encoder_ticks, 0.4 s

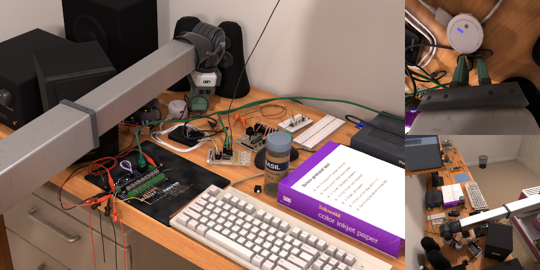R joints 85 92 348 341 5 -98 43, 59 -1207 778, 8 11 -99, 79 -61 0, 20. Camera -924 -2 1661, 53 -66 -53, -78 -63 1
3017,3094,348,341,2108,938,2539,20

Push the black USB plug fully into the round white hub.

3017,3090,348,341,2108,943,2538,20
